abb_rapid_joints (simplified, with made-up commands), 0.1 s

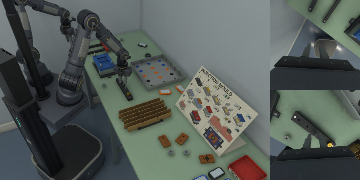R joints -25 32 -48 116 7 35 -39, 391 -299 70, 0 0 -100, 28 -96 0, 26. L joints 7 21 4 102 -25 58 11, 443 270 156, 0 -1 -100, 0 -100 1, 30. Torso joints 503. Base. Camera -502 -1065 1058, 59 44 -67, 60 -80 0
T_ROB_R: MoveAbsJ [-24.7,32.0,-48.0,116.0,7.4,35.2,-39.2], v10, fine, tool0;
T_ROB_R: g_MoveTo 25.8;
T_ROB_L: MoveAbsJ [6.8,21.1,4.3,102.5,-25.1,58.1,11.0], v10, fine, tool0;
T_ROB_L: g_MoveTo 30.0;
Set_torso [502.7];
Set_base [0.0,0.0,0.0];

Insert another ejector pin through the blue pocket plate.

T_ROB_R: MoveAbsJ [-23.1,33.2,-46.6,116.3,8.3,33.4,-40.0], v100, fine, tool0;
Set_base [-0.1,0.0,0.0];
